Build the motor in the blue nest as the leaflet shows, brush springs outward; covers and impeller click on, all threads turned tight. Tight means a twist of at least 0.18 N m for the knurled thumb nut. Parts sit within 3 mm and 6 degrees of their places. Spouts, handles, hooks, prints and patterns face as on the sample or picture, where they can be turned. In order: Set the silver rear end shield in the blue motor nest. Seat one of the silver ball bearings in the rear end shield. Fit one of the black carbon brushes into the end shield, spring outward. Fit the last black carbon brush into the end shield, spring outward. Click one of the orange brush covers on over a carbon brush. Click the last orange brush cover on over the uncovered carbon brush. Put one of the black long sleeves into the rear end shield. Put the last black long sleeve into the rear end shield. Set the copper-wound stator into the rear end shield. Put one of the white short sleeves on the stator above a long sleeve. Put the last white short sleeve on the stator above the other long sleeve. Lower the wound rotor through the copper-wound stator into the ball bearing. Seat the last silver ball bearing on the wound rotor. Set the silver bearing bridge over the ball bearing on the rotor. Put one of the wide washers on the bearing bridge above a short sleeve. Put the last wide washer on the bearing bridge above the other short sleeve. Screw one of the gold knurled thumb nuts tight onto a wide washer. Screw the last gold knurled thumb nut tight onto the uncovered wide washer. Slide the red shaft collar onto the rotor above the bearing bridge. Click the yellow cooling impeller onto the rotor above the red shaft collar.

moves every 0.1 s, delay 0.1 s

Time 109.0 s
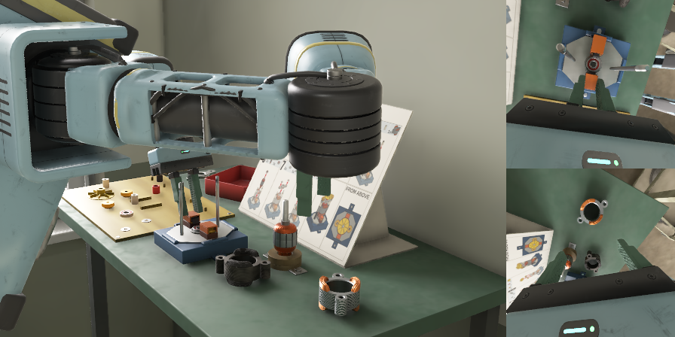C515 R524587507501600501463501407094e521538430 L469614565519593470416500446021e407543636

L500502500
hold
L500503500
L499506500500500501500
L499511501501500502500
L498515501
L497519501502500503500
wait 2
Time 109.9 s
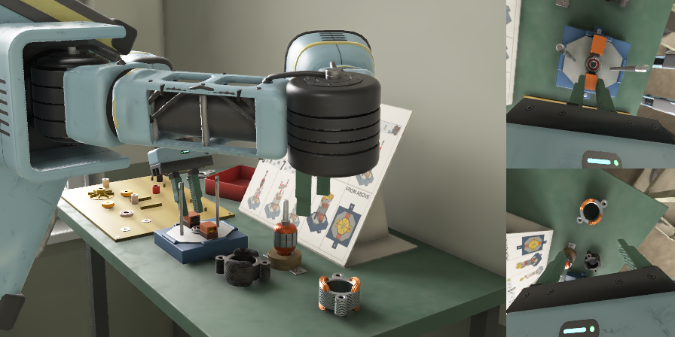C515 R524587507501600501463501407094e521538430 L469614565519594470416500446021e408543636

L497518501
hold
L497517501
L498511501501500502500
L499505500500500501500
L500503500
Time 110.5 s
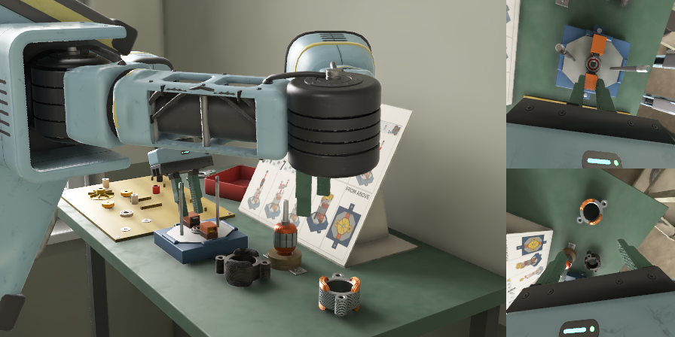C515 R524587507501600501463501407094e521538430 L469614565519594470416499446021e408543636

L500502500500500500510
L500501500500500500507
hold
hold
